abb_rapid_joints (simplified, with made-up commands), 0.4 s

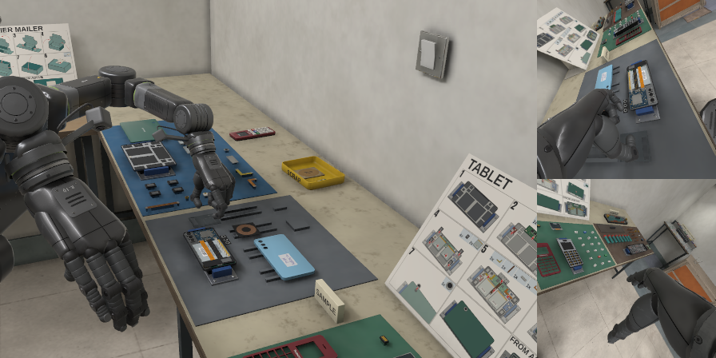R joints 111 66 -71 119 -105 110 -106, 430 -324 254, 0 0 -100, 88 -48 0, 96, tips 15 -12 123, 21 106 124, 4 106 125, -13 107 122, -28 104 102. L joints 85 78 -84 117 95 -52 -3, 419 265 40, -10 -8 -99, -74 67 2, 32, tips 15 -14 108, 15 -79 109, 6 -44 74, -10 -40 66, -22 -39 60. Torso joints 232. Base. Camera 675 -837 647, -10 90 -42, 99 11 2
T_ROB_R: MoveAbsJ [111.4,65.6,-70.6,119.4,-105.3,109.5,-106.3], v10, fine, tool0;
T_ROB_R: g_MoveTo 96.0;
T_ROB_R: Set_thumb [14.9,-12.0,123.1];
T_ROB_R: Set_index [21.1,105.6,124.2];
T_ROB_R: Set_middle [3.9,106.3,125.3];
T_ROB_R: Set_ring [-12.5,106.7,121.6];
T_ROB_R: Set_little [-28.1,104.4,102.2];
T_ROB_L: MoveAbsJ [84.6,77.6,-83.5,117.3,95.5,-52.0,-3.4], v10, fine, tool0;
T_ROB_L: g_MoveTo 32.2;
T_ROB_L: Set_thumb [15.3,-14.4,108.2];
T_ROB_L: Set_index [15.5,-79.4,109.2];
T_ROB_L: Set_middle [6.2,-43.8,73.9];
T_ROB_L: Set_ring [-9.6,-40.4,66.0];
T_ROB_L: Set_little [-21.5,-38.8,59.6];
Set_torso [232.2];
Set_base [0.0,0.0,0.0];

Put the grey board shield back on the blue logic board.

T_ROB_L: MoveAbsJ [79.8,78.2,-82.8,107.3,113.4,-57.5,-37.5], v150, fine, tool0;
T_ROB_L: g_MoveTo 32.3;
T_ROB_L: Set_thumb [16.0,-14.2,108.6];
T_ROB_L: Set_index [16.0,-79.5,108.9];
T_ROB_L: Set_middle [6.2,-43.9,73.7];
T_ROB_L: Set_ring [-9.6,-40.5,65.7];
T_ROB_L: Set_little [-21.2,-39.0,59.3];
Set_base [0.0,0.1,0.0];
